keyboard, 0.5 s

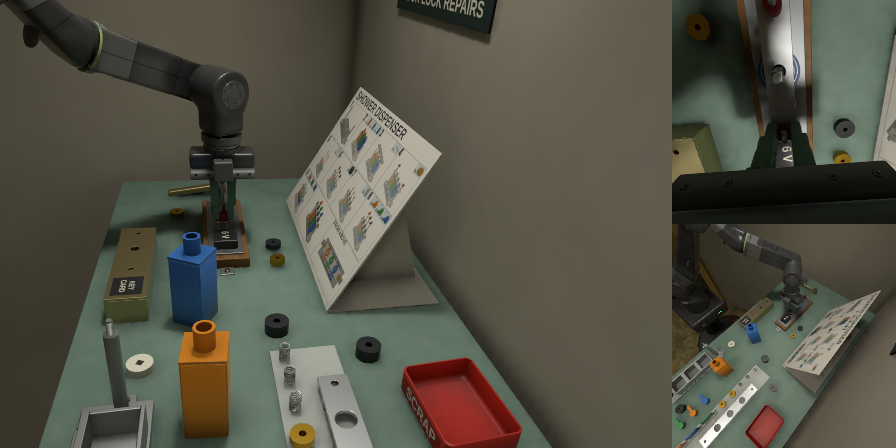R -178 431 878, 0 100 0, 97 0 23, 15. Camera 498, 3 45 89, 100 -8 0

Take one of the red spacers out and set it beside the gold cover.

> r34 x15
